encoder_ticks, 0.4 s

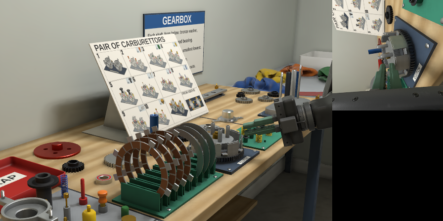R joints 74 55 113 121 67 -79, 377 -340 75, 91 -30 -29, -27 9 -96, 7. Torso joints 499. Base. Camera 713 662 394, -13 -96 -26, -99 13 1
2887,2670,3339,3426,2809,1144,7,499,0,0,2048

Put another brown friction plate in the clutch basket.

2873,2616,3329,3369,2773,1219,8,499,0,0,2048
